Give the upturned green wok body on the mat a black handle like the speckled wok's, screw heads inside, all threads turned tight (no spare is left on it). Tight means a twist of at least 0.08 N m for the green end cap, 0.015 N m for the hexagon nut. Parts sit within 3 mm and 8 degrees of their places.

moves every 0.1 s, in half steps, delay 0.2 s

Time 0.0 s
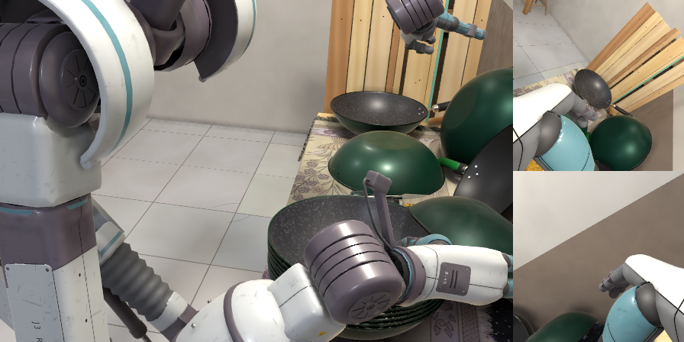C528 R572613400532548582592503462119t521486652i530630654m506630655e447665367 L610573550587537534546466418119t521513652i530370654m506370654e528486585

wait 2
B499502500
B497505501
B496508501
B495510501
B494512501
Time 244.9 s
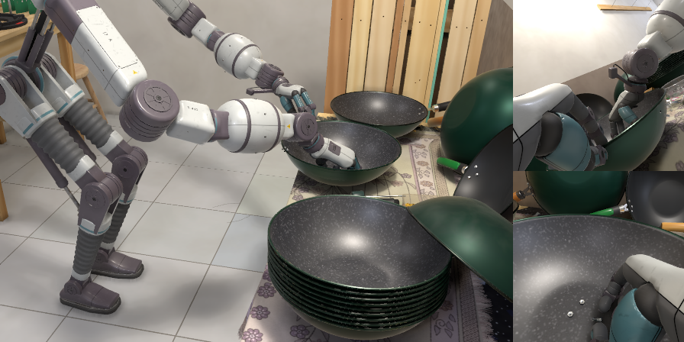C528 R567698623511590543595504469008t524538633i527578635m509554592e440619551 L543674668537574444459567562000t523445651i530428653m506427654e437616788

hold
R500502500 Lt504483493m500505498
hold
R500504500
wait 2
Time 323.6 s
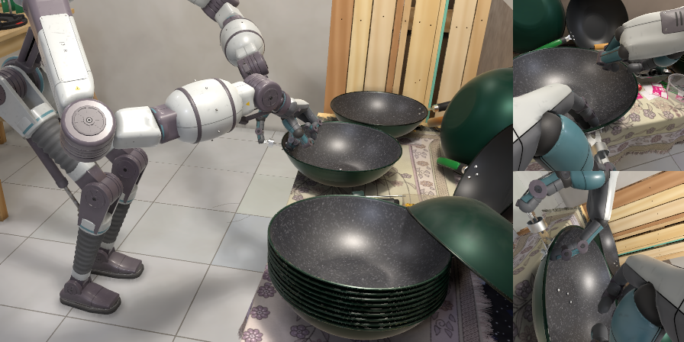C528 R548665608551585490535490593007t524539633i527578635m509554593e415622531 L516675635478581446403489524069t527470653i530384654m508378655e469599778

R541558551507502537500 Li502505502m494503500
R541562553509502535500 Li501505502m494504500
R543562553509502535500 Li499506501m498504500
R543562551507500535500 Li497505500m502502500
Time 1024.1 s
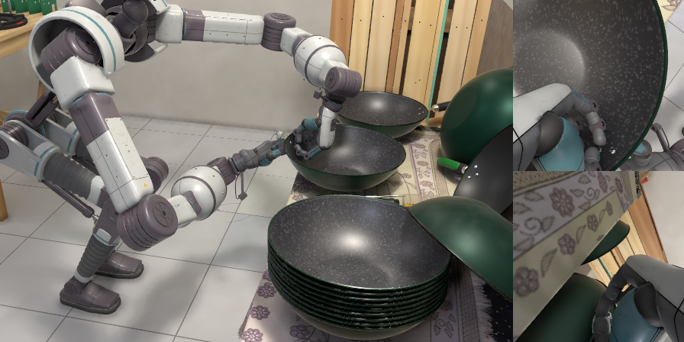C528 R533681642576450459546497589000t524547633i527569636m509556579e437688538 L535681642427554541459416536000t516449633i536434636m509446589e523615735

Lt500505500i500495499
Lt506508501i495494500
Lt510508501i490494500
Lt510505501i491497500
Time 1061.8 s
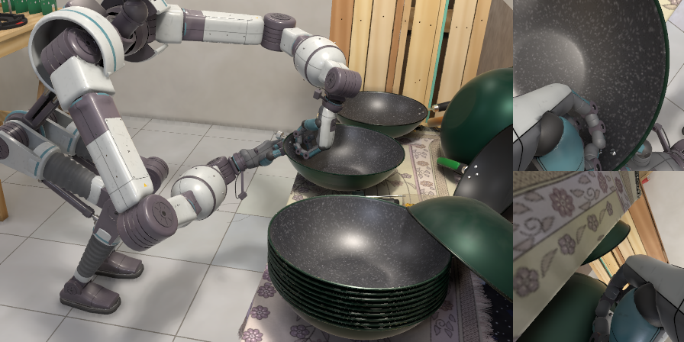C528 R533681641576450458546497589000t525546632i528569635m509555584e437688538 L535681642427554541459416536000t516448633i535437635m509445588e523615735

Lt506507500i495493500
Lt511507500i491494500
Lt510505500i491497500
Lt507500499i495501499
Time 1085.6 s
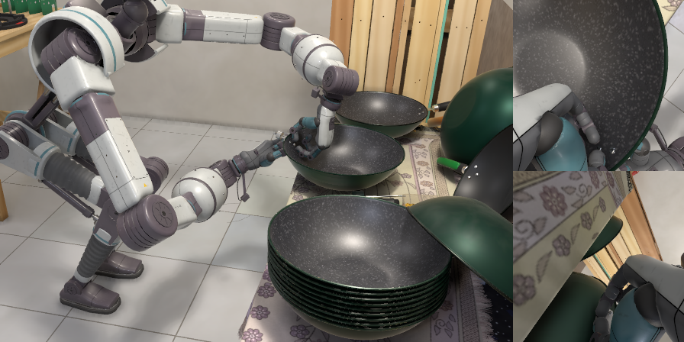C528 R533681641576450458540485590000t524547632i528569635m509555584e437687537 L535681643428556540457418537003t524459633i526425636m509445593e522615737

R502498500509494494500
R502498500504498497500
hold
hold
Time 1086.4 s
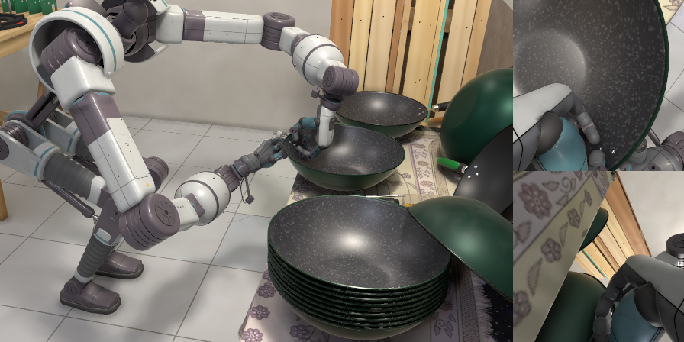C528 R533681641576450458533474591000t524547632i528569635m509555584e438687538 L535681643428556540454417533003t524459633i527425635m509445593e522614737

L500500500509494494500
hold
hold
Lt500497500i500503500
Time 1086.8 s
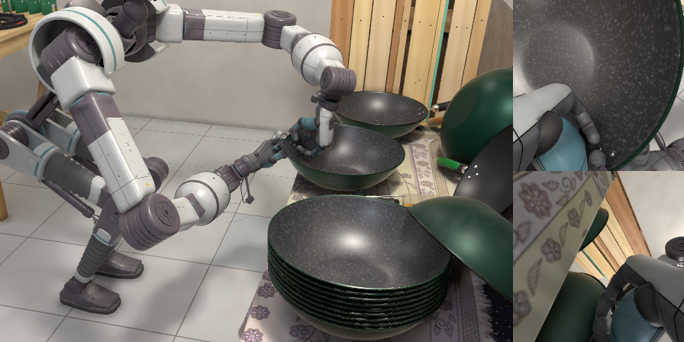C528 R533681641576450458533474591000t524547632i528569635m509555584e438687538 L535681643428556540449417524003t524459633i527425635m509445593e523612735

R500500498 Lt500495500i501505500
hold
Lt500496500i501505500
Li500505500
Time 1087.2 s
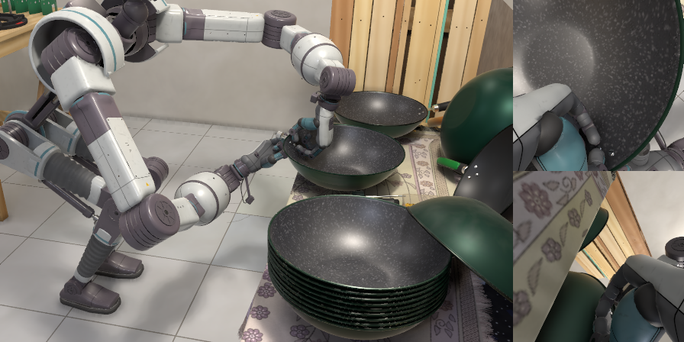C528 R533681641576450458533474591000t524547633i528569635m509555584e438687538 L535681643428556540449417524000t524455633i527429635m509445593e523612735

Lt500497500i500502500
Lt500501500
Lt501499499i501503498m500500499
Lt501497498i501505497m500501496
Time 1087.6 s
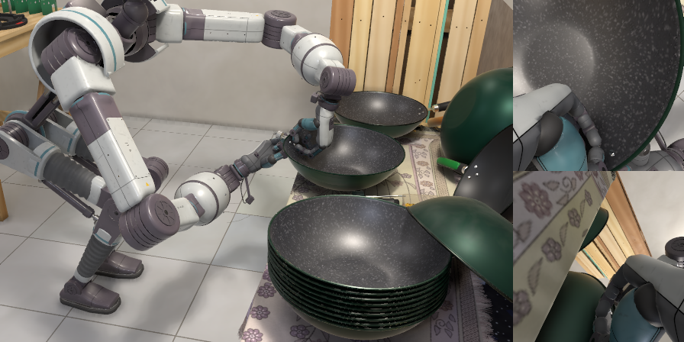C528 R533681641576450458533474591000t524547633i528569635m509555584e438687538 L535681643428556540449417524000t524454633i527431636m509445593e523612735

Lt501496498
Lt500495498i501506497m500500496
Lm500500496
Lm500500496
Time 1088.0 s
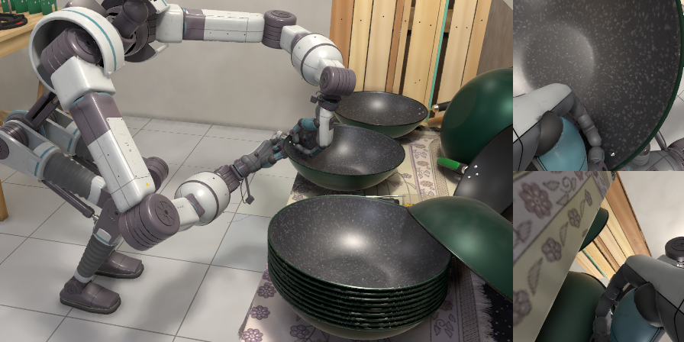C528 R533681641576450458533474591000t524547633i528569635m509555584e438687538 L535681643428556540449417524000t524454633i527431636m509446588e523612735

Lm500500496
Lm500500496
hold
Lm500500496
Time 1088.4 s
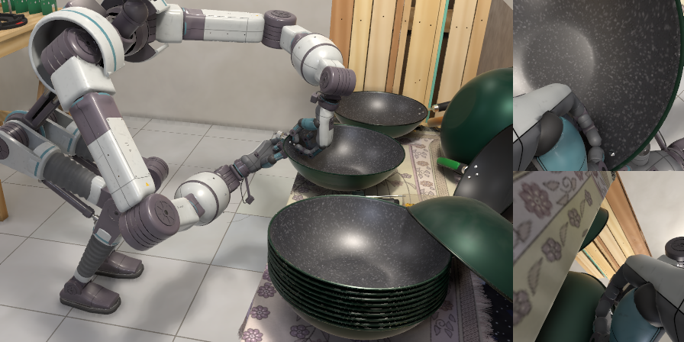C528 R533681641576450458533474591000t524547633i528569635m509555584e438687538 L535681643428556540449417524000t524454633i527431636m509446584e523612735

hold
hold
Lm500498498
hold
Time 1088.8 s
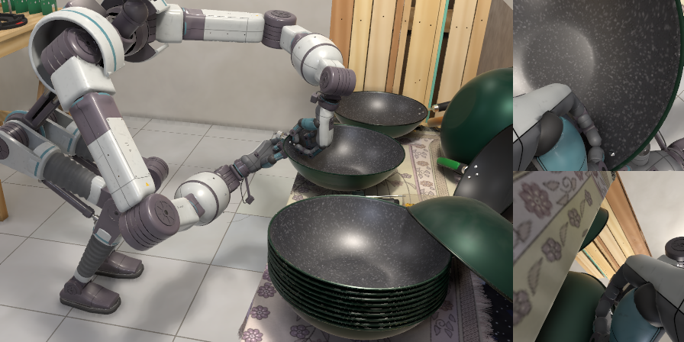C528 R533681641576450458533474591000t524547633i528569635m509555584e438687538 L535681643428556540449417524000t524454633i527431636m509445579e523612735

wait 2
Lt501498499i501502499m500500502
Lt500504500i501496500m500501503
Lt499505500i500495500m500501504
Lt500505500
Lm500500503
hold
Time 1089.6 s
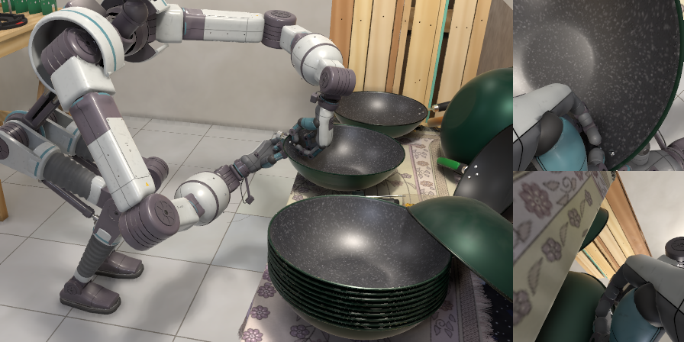C528 R533681641576450458533474591000t524547633i528569635m509555584e438687538 L535681643428556540449417524002t524458633i528427635m509445582e523612735

Lt501499500i499500500m500500502
Lt501496500i500503500m500500502
Lt501492499i500507499
Lt501490498i501510498
Lt499492498m500500501
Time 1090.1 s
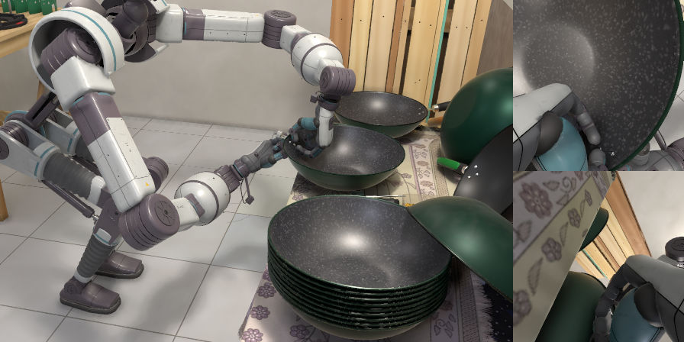C528 R533681641576450458533474591000t524547633i528569635m509555584e438687538 L535681643428556540449417524000t525456633i527428635m509445585e523612735

hold
Lt498493497i502508496
Lt498492497i503508496
Lt498492497
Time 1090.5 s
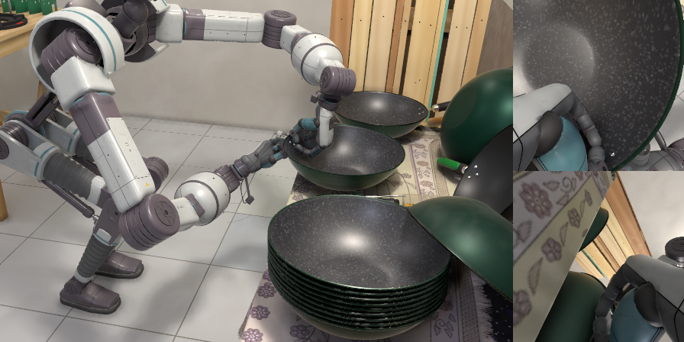C528 R533681641576450458533474591000t524547633i528569635m509555584e438687538 L535681643428556540449417524000t524453633i527431636m509445586e523612735

Lt498491497i503509496m500500501
Lt498491497i502509496
Lt499493498
Li500508497
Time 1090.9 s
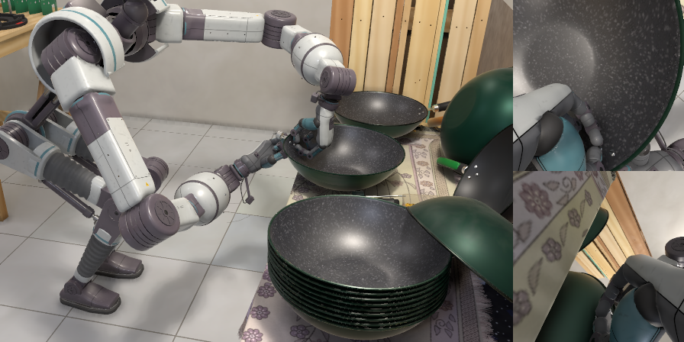C528 R533681641576450458533474591000t524547633i528569635m509555584e438687538 L535681643428556540449417524000t521447632i531433636m509445587e523612735

Lt495504502i502501500
Lt493506502i505499500
Lt493507502i504498500
Lt498507501i501496500
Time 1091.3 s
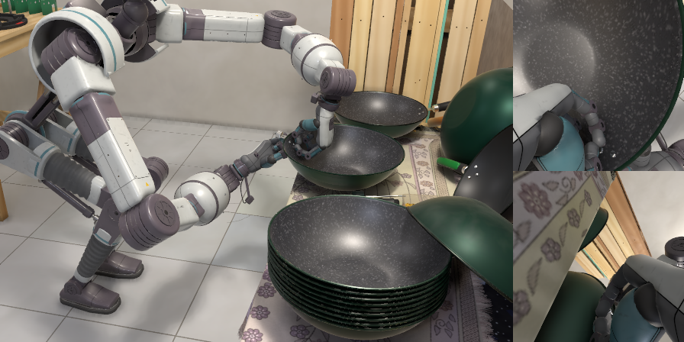C528 R533681641576450458533474591000t524547632i528569635m509555584e438687538 L535681643428556540449417524000t518446632i534434636m509445587e523612735

Lt504508501i496494500
Lt509508501i492494500
Lt510507501i491496500
Lt507502500i494500499
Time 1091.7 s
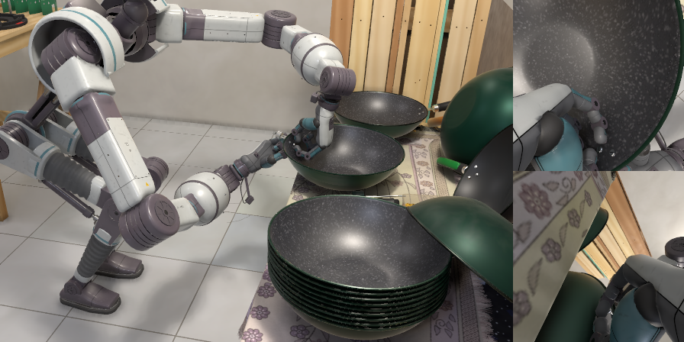C528 R533681641576450458533474591000t524547632i528569635m509555584e438687538 L535681643428556540449417524000t517453632i535429636m509445587e523612735

Lt504495499i498506498
Lt502490498i500509498
Lt500491498i501509498
Li501507498
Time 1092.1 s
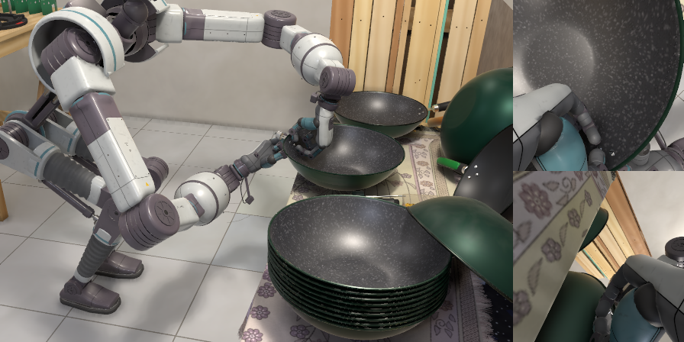C528 R533681641576450458533474591000t524547633i528569635m509555584e438687538 L535681643428556540449417524000t525454632i528430635m509445587e523612735

Lt498496499
Lt498497499i502506498
Lt498496499i503506498
Lt497496499
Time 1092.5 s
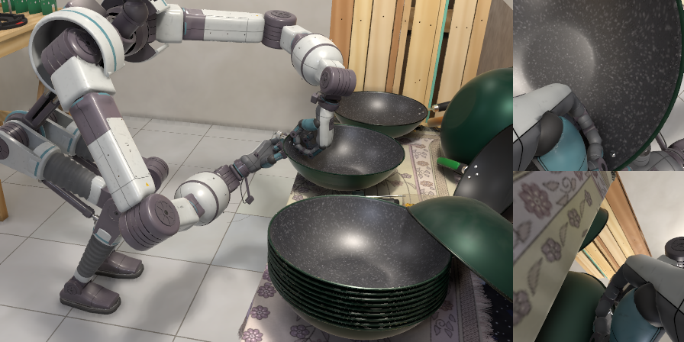C528 R533681641576450458533474591000t524547632i528569635m509555584e438687538 L535681643428556540449417524000t524449632i528432635m509445587e523612735

Lt497495498i502507497
Lt497495499i501507497
Li501507497
Lt496503502i503501500
